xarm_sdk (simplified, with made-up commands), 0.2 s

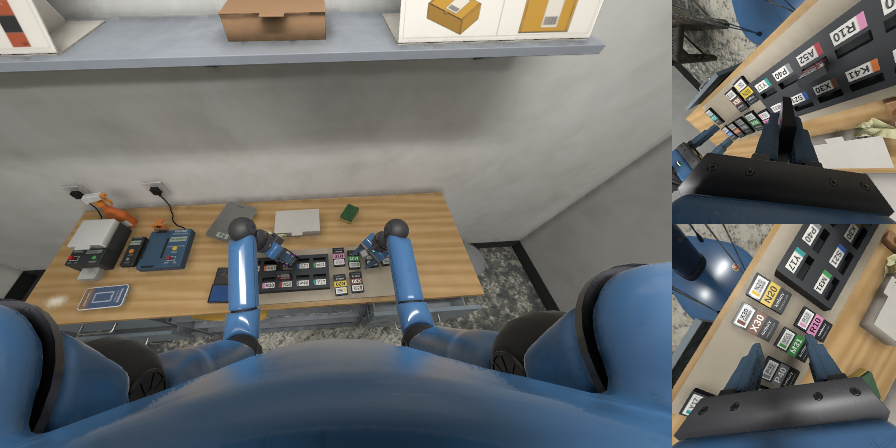R 449 -125 138, -1 40 -92, 72 64 27, 58. L 444 155 195, 0 -40 -92, 69 67 -29, 18. Base. Camera 100 -4 947, 54 -3 -84, -6 -100 0
right.set_servo_cartesian([449.3, -124.6, 138.2, 163.3, -16.9, 136.9])
right.set_gripper_position(528)
left.set_servo_cartesian([444.1, 155.0, 195.4, -162.4, 15.9, 139.2])
left.set_gripper_position(165)
base.move(0.0, 0.0, 0.0)

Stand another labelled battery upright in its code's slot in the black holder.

right.set_servo_cartesian([466.2, -141.0, 115.2, 165.7, -8.8, 149.6])
left.set_servo_cartesian([461.4, 212.4, 193.4, -171.7, 12.9, 122.4])
left.set_gripper_position(132)
base.move(0.0, -0.1, 0.0)
